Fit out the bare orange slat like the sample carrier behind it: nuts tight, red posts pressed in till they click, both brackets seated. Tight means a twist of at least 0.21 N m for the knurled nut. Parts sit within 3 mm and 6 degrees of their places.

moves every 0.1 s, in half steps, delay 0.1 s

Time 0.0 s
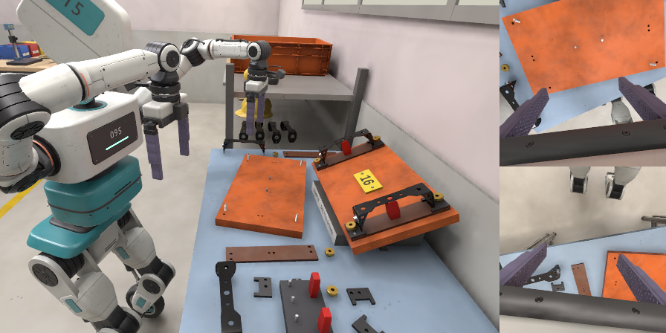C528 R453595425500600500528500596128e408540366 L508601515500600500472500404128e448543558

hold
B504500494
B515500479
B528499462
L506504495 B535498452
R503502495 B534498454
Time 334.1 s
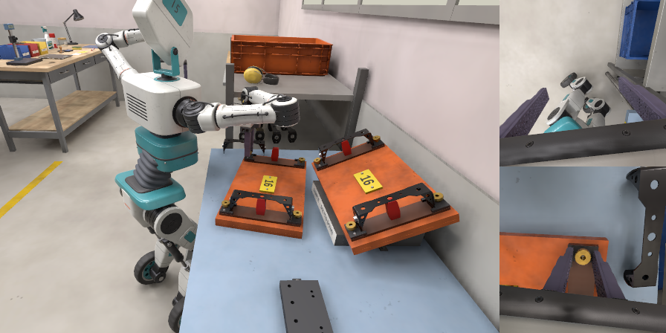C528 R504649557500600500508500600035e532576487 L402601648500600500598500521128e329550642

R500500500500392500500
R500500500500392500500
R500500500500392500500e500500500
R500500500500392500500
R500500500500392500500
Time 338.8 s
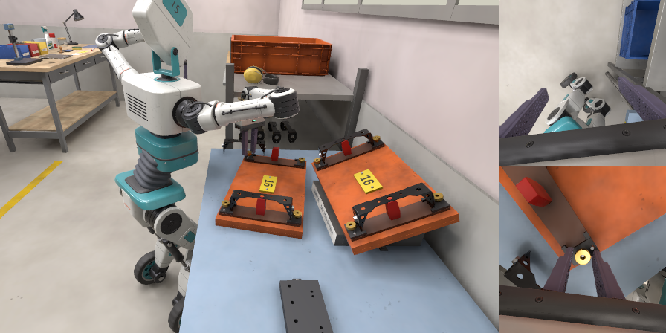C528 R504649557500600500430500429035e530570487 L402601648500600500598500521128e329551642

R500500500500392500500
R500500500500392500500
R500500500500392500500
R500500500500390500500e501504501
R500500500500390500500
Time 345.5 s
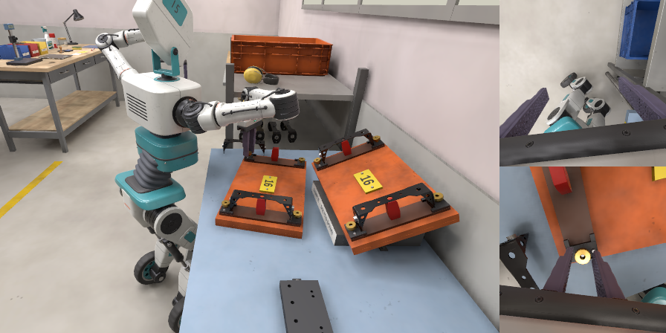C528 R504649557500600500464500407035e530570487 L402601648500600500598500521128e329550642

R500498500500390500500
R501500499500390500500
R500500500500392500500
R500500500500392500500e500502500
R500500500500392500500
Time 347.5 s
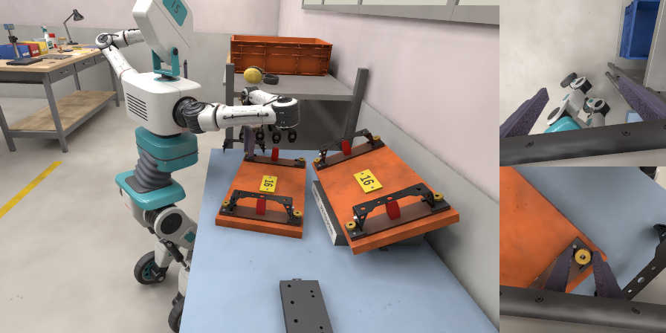C528 R504649557500600500440500580035e532577487 L402601648500600500598500521128e329550642

R501500499500392500500
R500500500500392500500e500502503
R500500500500392500500
R500500500500398500465
R500502500500438500500
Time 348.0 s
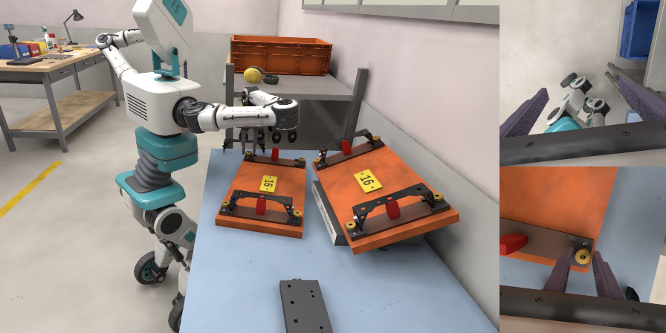C528 R504649557500600500400500492035e532579487 L402601648500600500598500521128e329550642

R500502500499488499500
R500502500499544499500
R500500500500586500500e497488503
R500500500500606500500
R500500500500608500500
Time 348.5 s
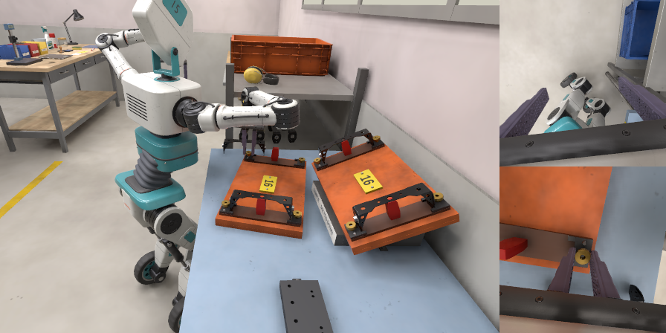C528 R504649557500600500407500537026e532578487 L402601648500600500598500521128e329551642

R500500500500608500500
R500500500500608500500e499494499
R500500500500610500500
R500500500500610500500
R500500500500608500500e497490503
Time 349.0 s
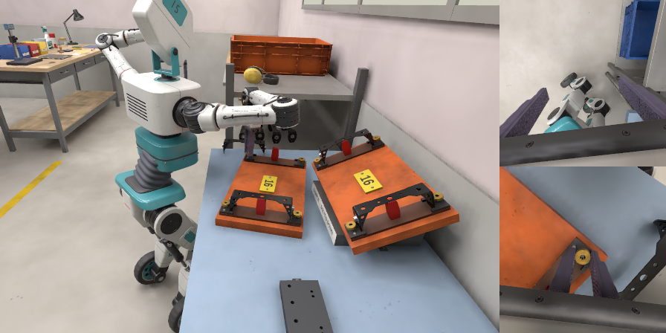C528 R504649557500600500484500599026e532577487 L402601648500600500598500521128e329551642

R500500500499608499500
R500500500499608499500
R500500500500608500500
R500500500500608500500e499494499
R500500500500610500500
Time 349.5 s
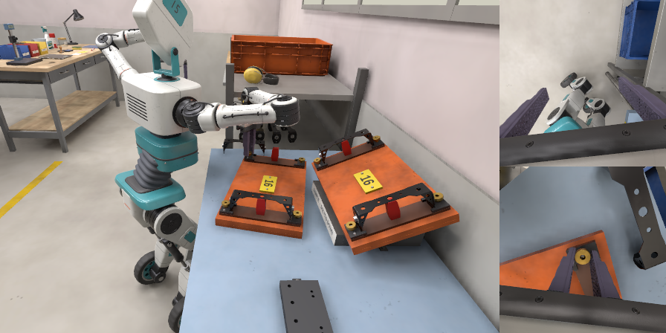C528 R504649557500600500576500565026e532575487 L402601648500600500598500521128e329551642

R500500500500610500500
R500500500500608500500e497490503
R500500500500608500500
R500500500499608499500
R500500500499608499500
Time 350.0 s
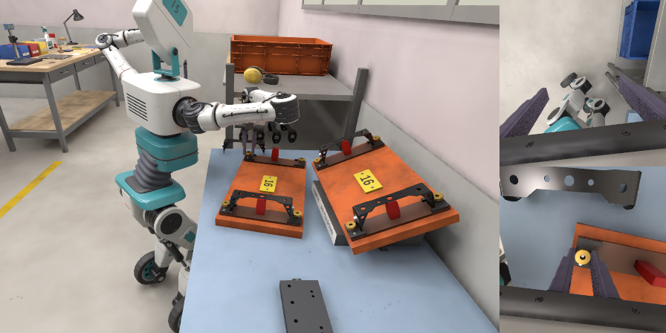C528 R504649557500600500595500467026e531574487 L402601648500600500598500521128e329551642

R500500500499610499500e499488501
R500498500500610497500
R500498500499608499500
R500498500500608500500
R500498500500608500500e497490503
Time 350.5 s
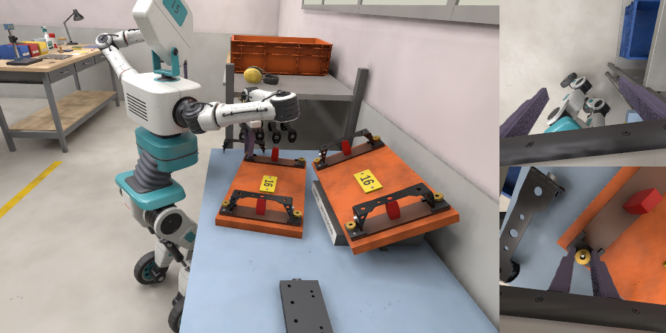C528 R504649557500600500520500402026e531572487 L402601648500600500598500521128e329551642

R500498500499608499500
R500498500499608499500
R500498500500608500500e497490500
R500498500500602500510
R500498500500564500509
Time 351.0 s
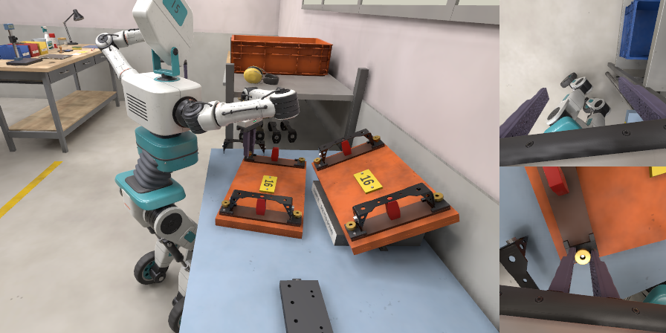C528 R504649557500600500428500431026e530570488 L402601648500600500598500521128e329550642

R500498500500524500500
hold
hold
hold
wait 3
R500500500500454500500
